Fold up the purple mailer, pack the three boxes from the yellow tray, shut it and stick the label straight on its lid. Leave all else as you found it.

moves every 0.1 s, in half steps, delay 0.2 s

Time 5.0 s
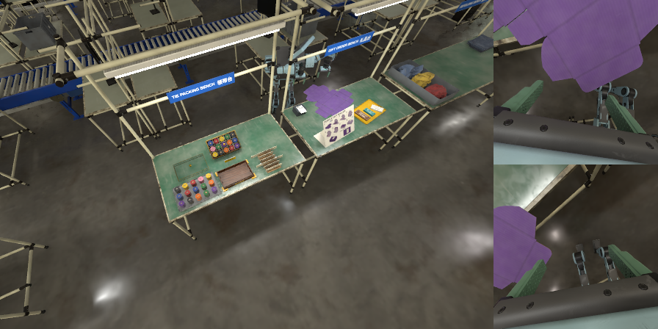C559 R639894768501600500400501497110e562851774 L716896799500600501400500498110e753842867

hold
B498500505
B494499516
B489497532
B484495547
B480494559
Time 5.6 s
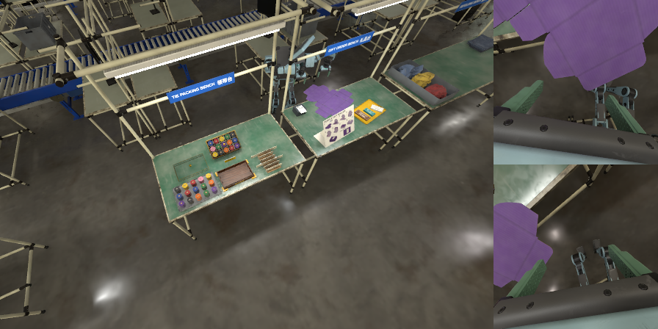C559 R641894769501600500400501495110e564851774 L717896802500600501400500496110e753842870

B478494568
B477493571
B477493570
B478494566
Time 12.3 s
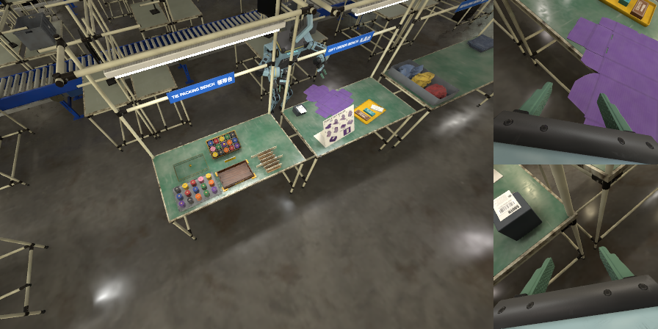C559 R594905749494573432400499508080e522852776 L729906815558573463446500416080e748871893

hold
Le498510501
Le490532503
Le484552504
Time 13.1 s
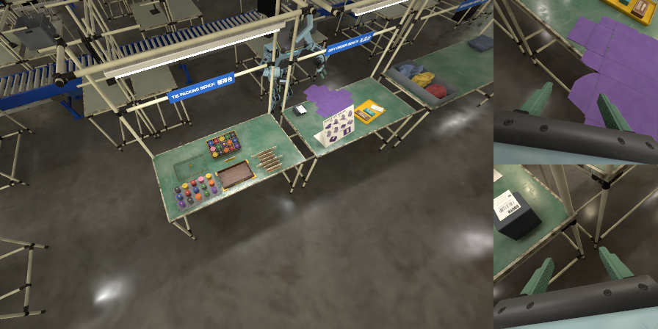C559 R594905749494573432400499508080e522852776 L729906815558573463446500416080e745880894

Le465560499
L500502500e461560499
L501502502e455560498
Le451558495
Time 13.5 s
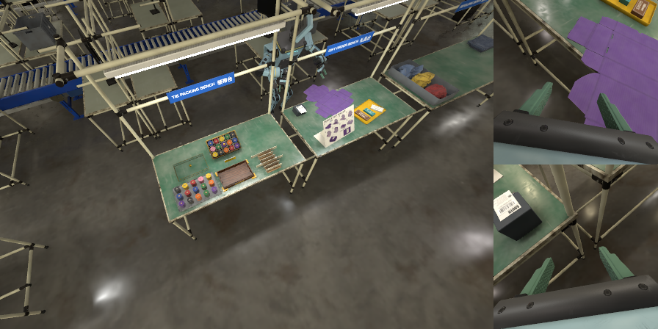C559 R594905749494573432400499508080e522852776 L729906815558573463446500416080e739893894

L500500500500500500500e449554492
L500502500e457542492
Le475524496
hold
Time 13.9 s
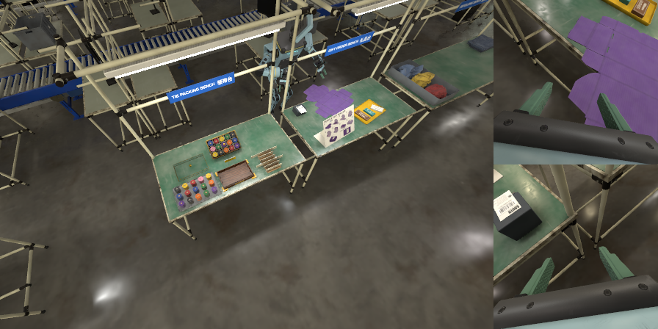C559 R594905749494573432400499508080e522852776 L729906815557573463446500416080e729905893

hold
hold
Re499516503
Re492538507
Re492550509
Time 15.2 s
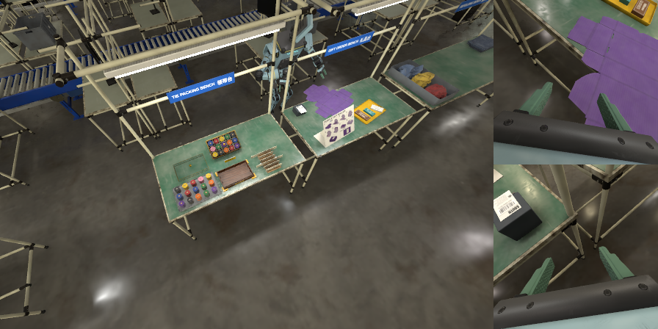C559 R594905748494573432400499508080e520872781 L729906815558573463446500416080e725908893

Re512556521
Re513556523
Re517556525
Re520558528
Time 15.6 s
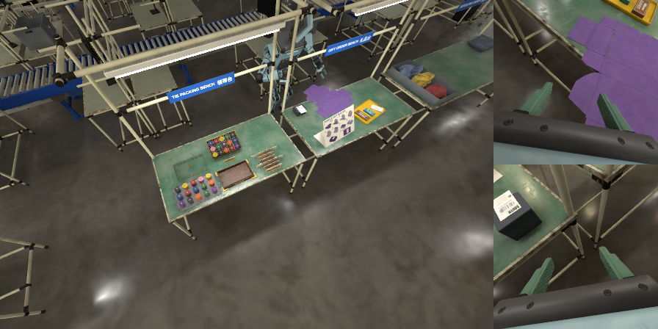C559 R594905749494573432400499508080e522884785 L729906815558573463446500416080e725908893

Re524558530
Re527556531
Re530554533
Re524540526
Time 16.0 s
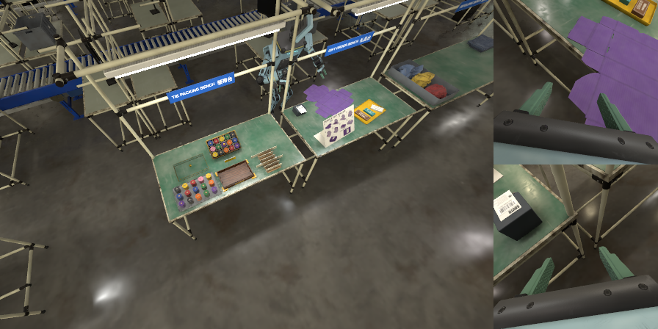C559 R594905749494574432400499508080e526896791 L729906815558573463446500416080e725908893

hold
hold
R500498500499500498500
hold
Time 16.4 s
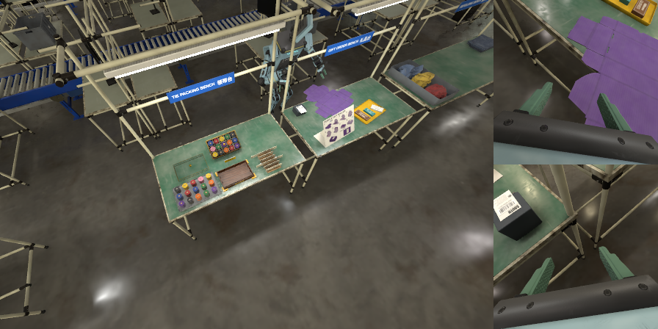C559 R594905749494574432400499508080e531904796 L729906815558573463446500416080e725908893

R500500500
hold
B500499500
B500497500
B500496500
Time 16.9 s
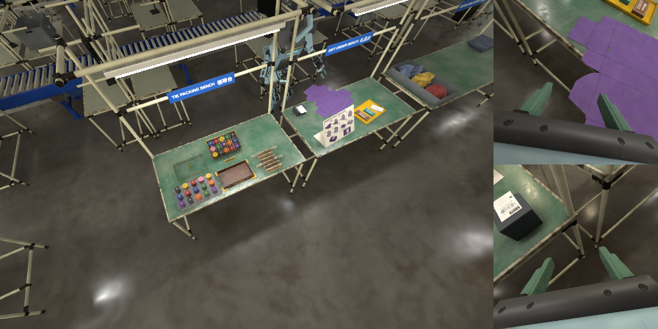C559 R594905749495573432400500508080e531904796 L729906815558573463446500416080e725908893

B500495500
B500495500
B501494500
B501492500
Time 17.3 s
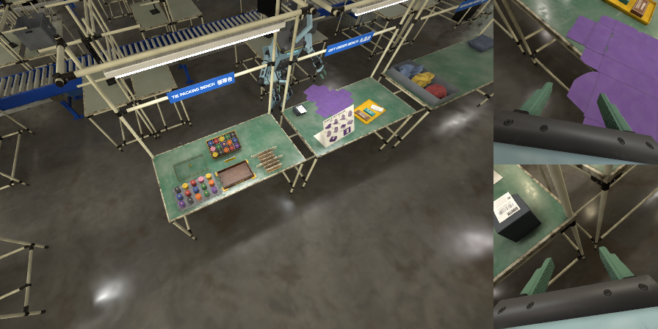C559 R592905748495573432400500508080e529904795 L727906814558573463446500416080e724908893

B500491500
B500490500
B500489500
B500488500
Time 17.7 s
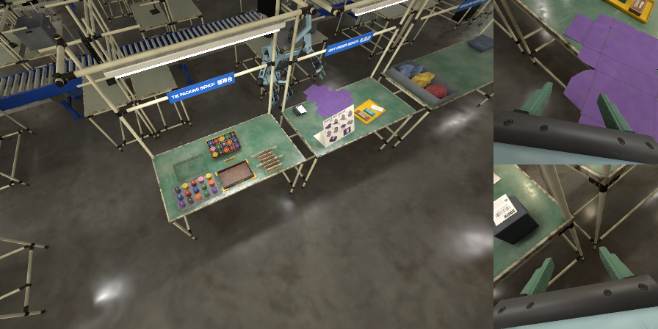C559 R590905746495573432400500508080e526904794 L725906813558573463446500416080e721908891

B500487500
B500486500
B500485500
B501484500
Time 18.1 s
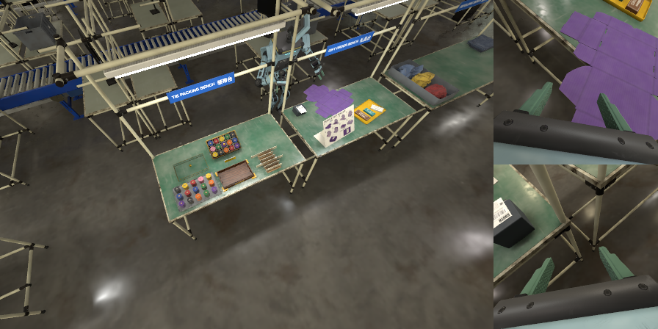C559 R585905744495573432400500508080e522904791 L720906810558573463446500416080e717908889

B501483499
B500482499
B500481500
B500480500
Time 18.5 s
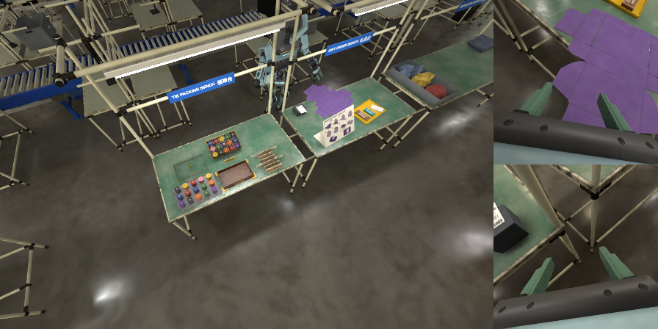C559 R578905740495573432400500508080e516904788 L714906807558573463446500416080e711908885

B500479500
B501478500
B501477500
B500477500
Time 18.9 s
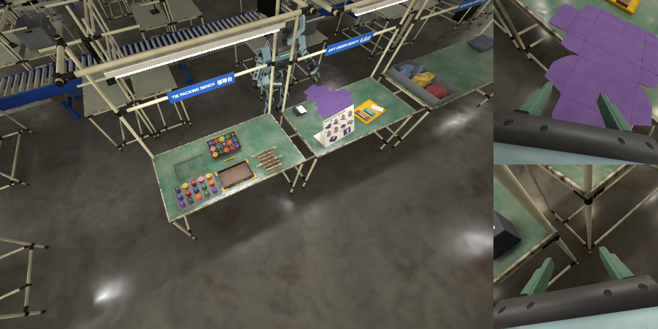C559 R570905737495573432400500508080e508904784 L706906803558573463446500416080e703908881

B500476500
B501475500
B501474500
B500473500
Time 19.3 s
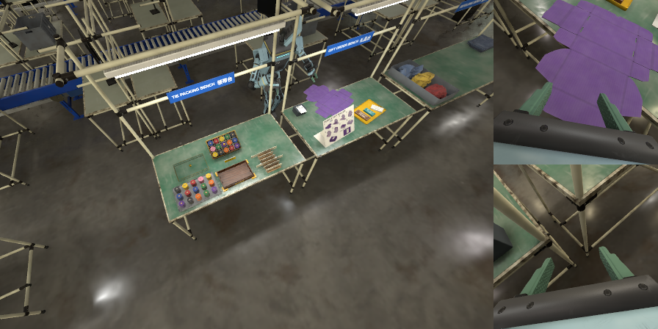C559 R563905733495573432400500508080e499904780 L698906799558573463446500416080e694908877

B500472500
B500471500
B501470500
B501469500
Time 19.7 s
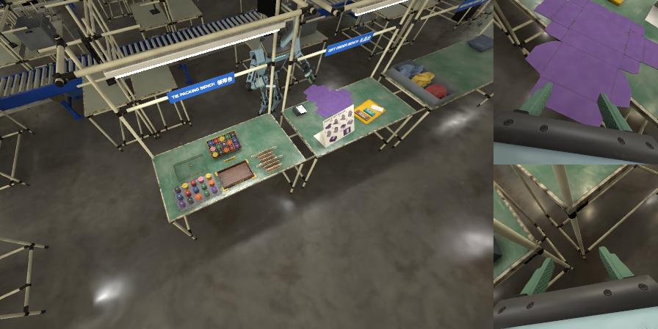C559 R551905727495573432400500508080e489904774 L686906793558573463446500416080e684908872

B501469500
B500469500
B500468499
B500467499
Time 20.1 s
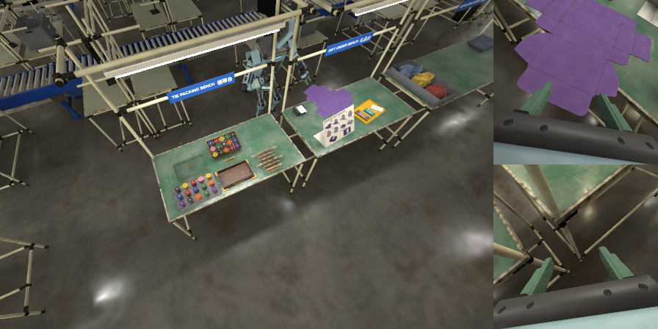C559 R539905720495573432400500508080e477904768 L674906787558573463446500416080e672908865

B501466500
B501465500
B501465500
B501464500
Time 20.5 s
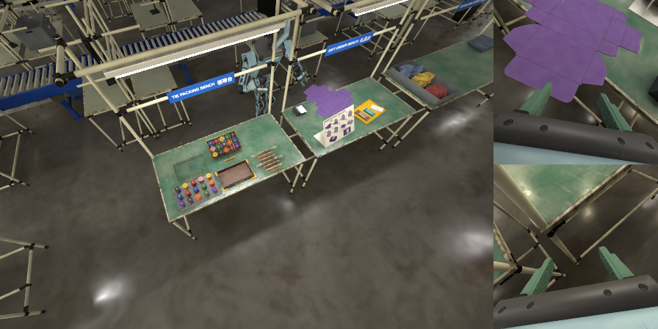C559 R526905714495573432400500508080e465904762 L662906780558573463446500416080e660908859

B501464500
B500463500
B500463500
B501462500
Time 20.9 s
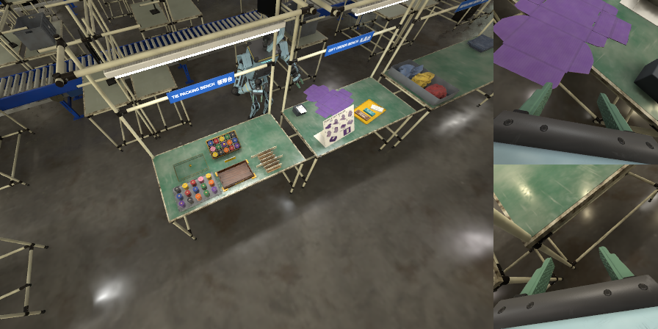C559 R513905707494573432400500508080e451904755 L648906773558573463446500416080e646908852

B501462500
B501462500
B500461500
B500460499
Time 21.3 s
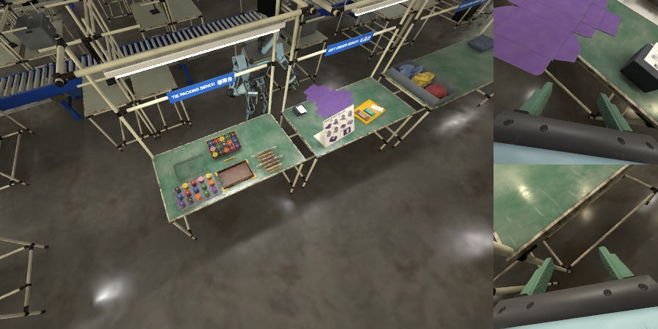C559 R500905700494573432400500508080e437904747 L635906766558573463446500416080e632908844

B501460499
B501460500
B501460500
B501459500
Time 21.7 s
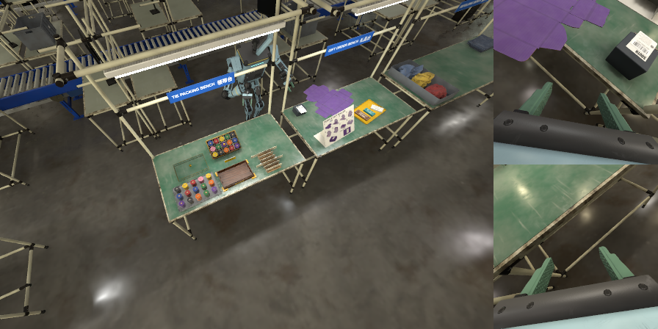C559 R482905691494573432400500508080e421904740 L618906757558573463446500416080e617908836

B501459500
B500459500
B500459500
B501458500
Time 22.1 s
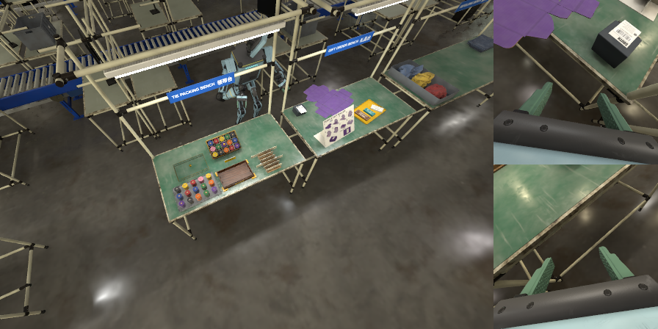C559 R469905684494573432400500508080e406904732 L604906750558573463446500416080e601908828

B501457500
B501458500
B501458500
B501458499
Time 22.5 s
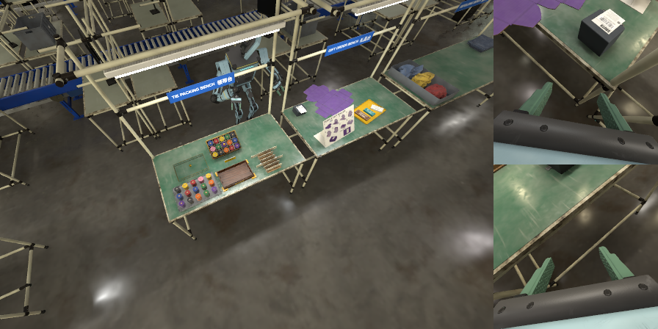C559 R451905675494573432400500508080e390904724 L586906741558573463446500416080e585908820

B500457499
B500457500
B501458500
B501458500
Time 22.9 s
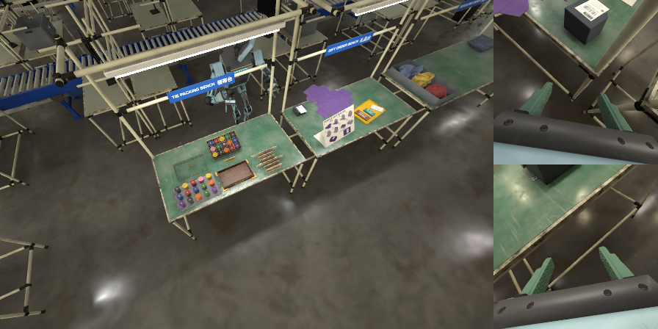C559 R434905667494573432400500508080e373904715 L570906732558573463445500416080e569908811

B501458500
B501458500
B501458500
B501458500
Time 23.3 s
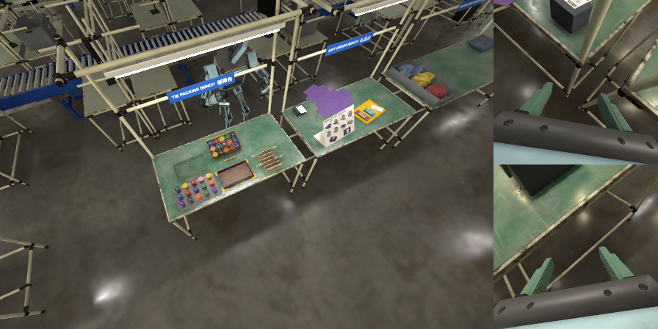C559 R418905658494573432400500508080e357904707 L554906724558573463445500416080e553908803

B501458500
B500458500
B500459499
B501459499
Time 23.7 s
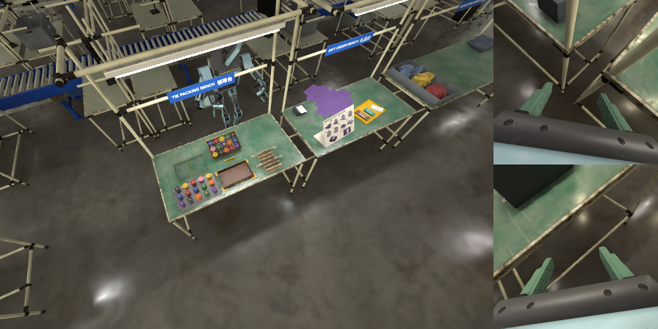C559 R404905651494573432400500508080e341904699 L540906717558573463445500416080e537908795

B501459500
B501459500
B501460500
B501461500
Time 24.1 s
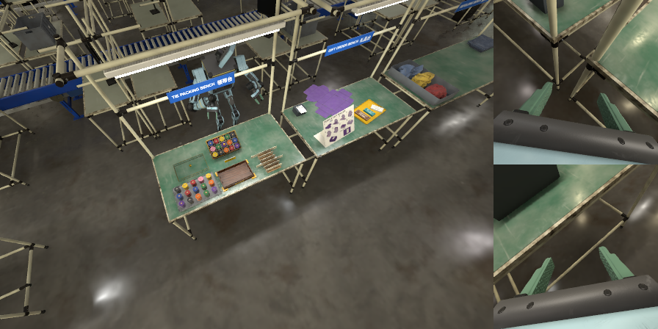C559 R386905642494573432400500508080e325904691 L522906708558573463445500416080e521908787

B500461500
B500461500
B501461500
B501462500
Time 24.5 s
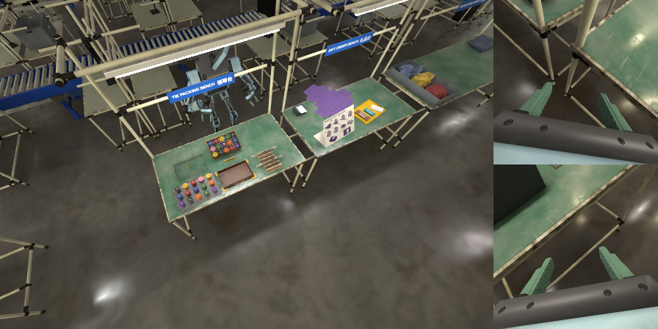C559 R371905634494573432400500508080e310904683 L507906700557573463445500416080e505908779

B501462500
B500463500
B500464499
R500500500 B501464499
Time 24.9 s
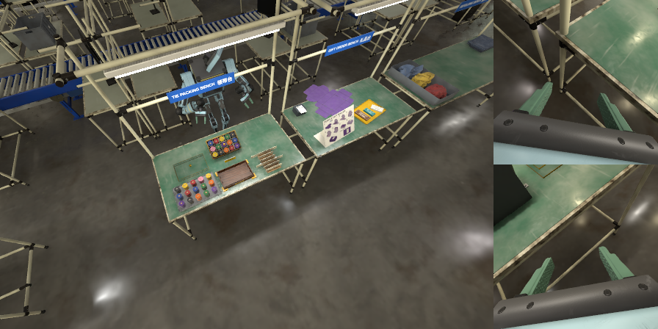C559 R356905627494573432400500508080e295904675 L492906692558573463445500416080e491908771

B501464500
B501465500
B500466500
B500466500
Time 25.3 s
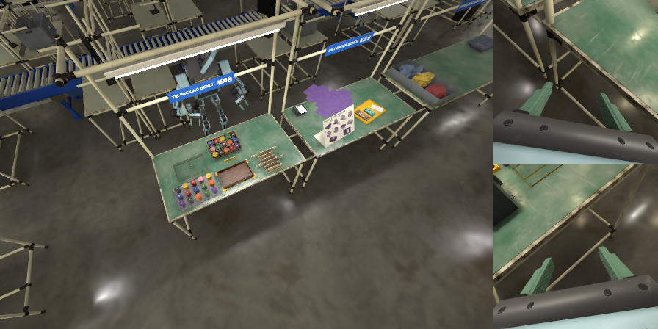C559 R342905620494573432400500509080e281904668 L478906685557573463445500416080e477908764

B501467500
B501468500
B501468500
B500469500
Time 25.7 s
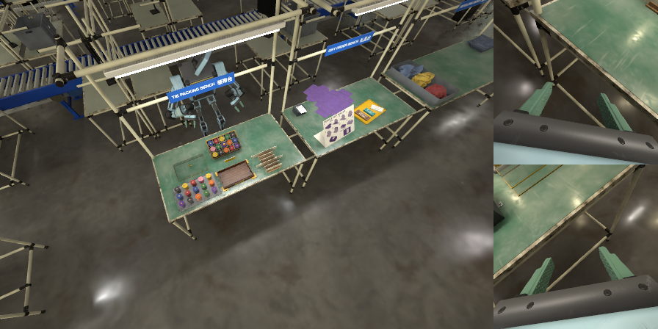C559 R331905614494573432400500509080e268904662 L467906680558573463445500416080e464908757

B500470500
B500471500
B501471500
B501472500
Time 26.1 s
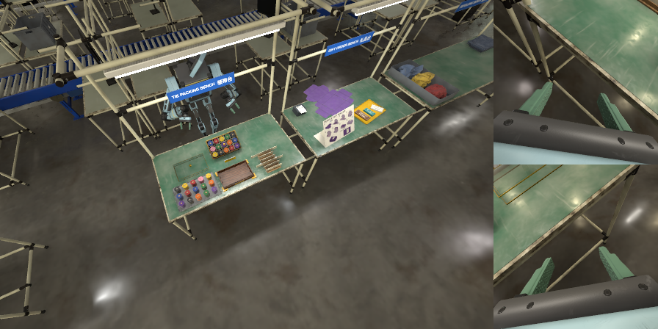C559 R318905607494573432400500509080e256904656 L453906673558573463445500416080e452908751

B501473500
B500474500
B500474499
B500475499
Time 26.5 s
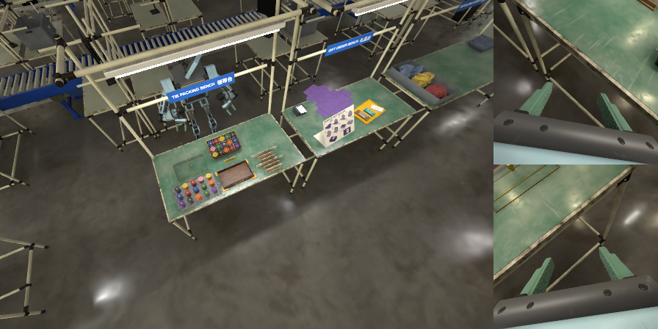C559 R307905602494573432400500509080e246904650 L443906667558573463445500416080e441908746

B501476500
B501478500
B500479500
B500479500
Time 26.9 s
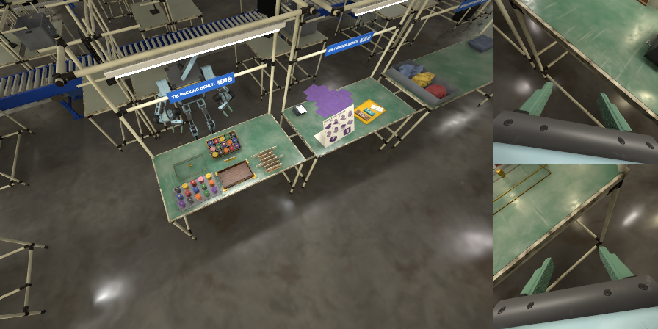C559 R298905598494573432400500509080e236904646 L434906663557573462445500416080e432908741

B500480500
B501481500
B501482500
B500483500
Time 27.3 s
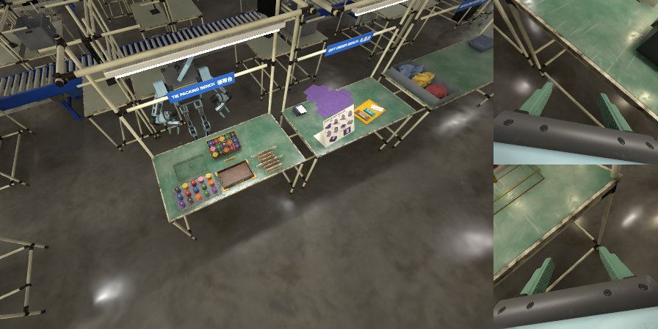C559 R289905593494573432400500509080e228904642 L425906658557573462445500416080e424908737

B500484500
B500485500
B500486500
B500488500
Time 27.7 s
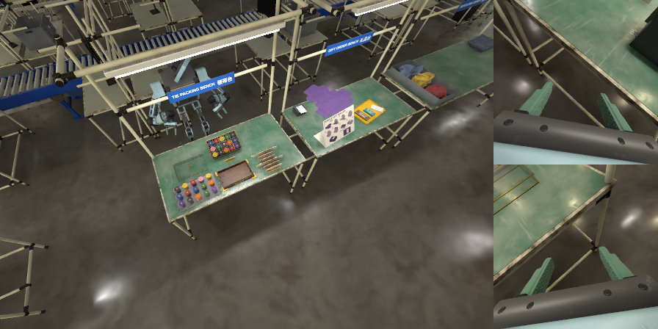C559 R283905590494573432400500509080e221904638 L419906655557573462445500416080e417908733

B500489500
B500489500
B501490500
B501491500
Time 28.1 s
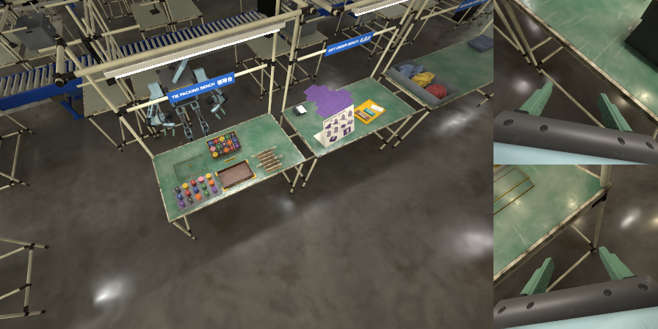C559 R279905588494573432400500509080e216904636 L415906653557573462445500416080e412908731

B500492500
B500493500
B500495500
B500496500
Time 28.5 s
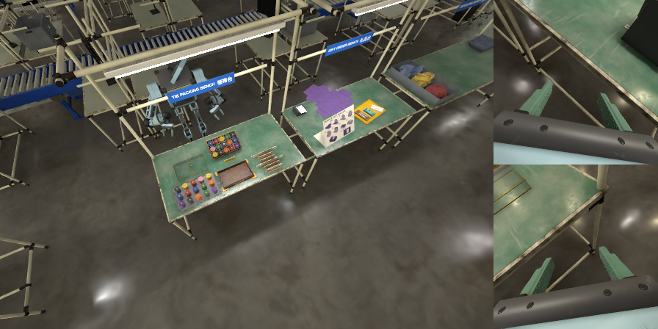C559 R276905586494573432400500509080e213904634 L412906651557573463445500416080e409908729

B500497500
B500497500
hold
hold
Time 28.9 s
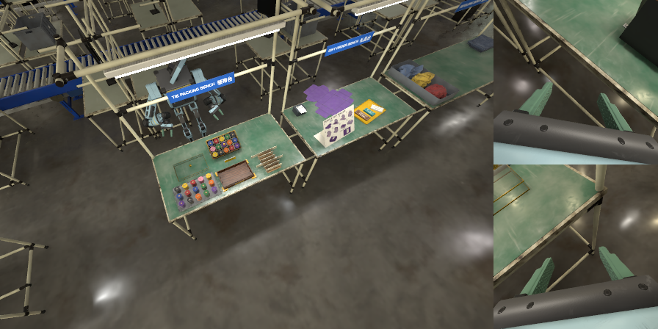C559 R274905585494573432400500509080e211904633 L410906650557573462445500416080e407908728

hold
hold
hold
hold
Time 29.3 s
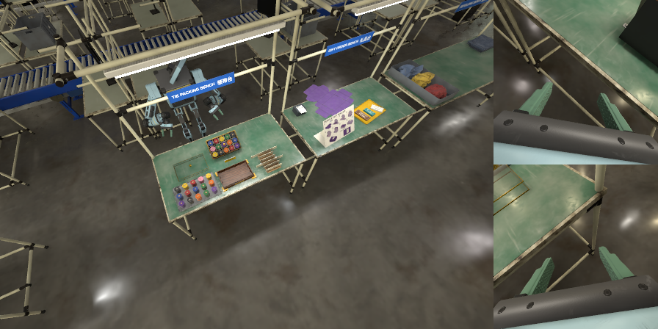C559 R273905585494573432400500509080e211904633 L409906650557573462445500416080e406908728

hold
B500499500
B500497500
B500495500
B500494500
B500493500
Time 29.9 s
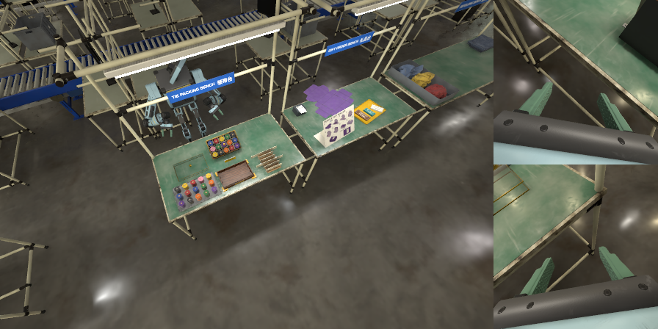C559 R273905585494573432400500509080e210904633 L409906650557573462445500416080e406908728

B500491500
B500490500
B500489500
B500487500
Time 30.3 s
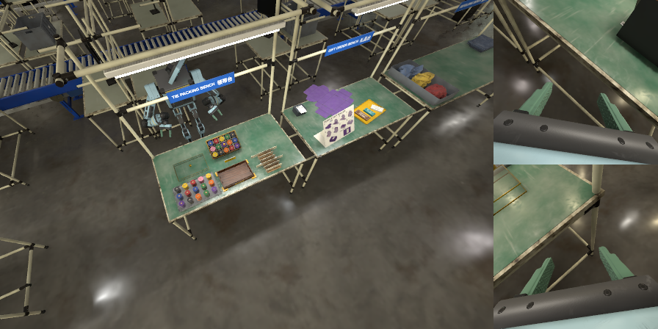C559 R270905583494573432400500509080e207904631 L406906649557573462445500416080e403908727

B500485500
B500484500
B500483500
B501482500
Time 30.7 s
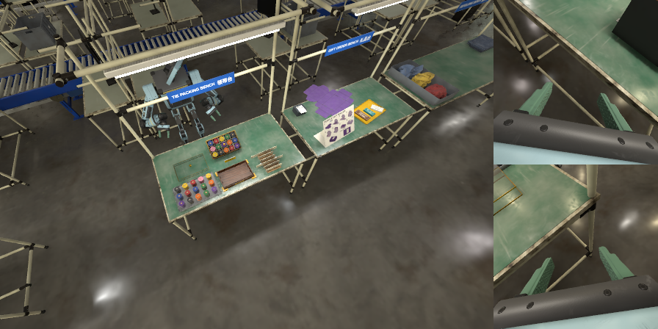C559 R266905581494573432400500509080e203904629 L402906647557573462445500416080e398908724

B501480500
B500479500
B500477500
B500476500
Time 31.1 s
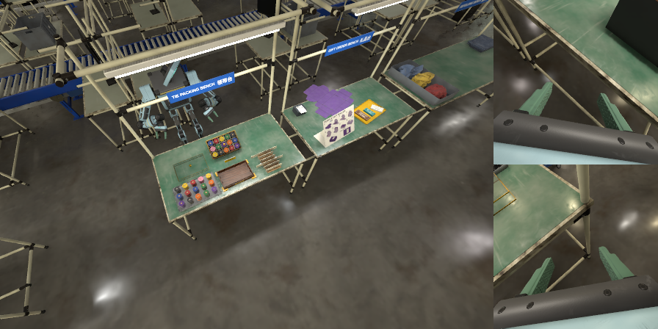C559 R259905577494573432400500509080e196904625 L395906643557573462445500416080e391908721

B500475499
B500474499
B500473500
B500472500
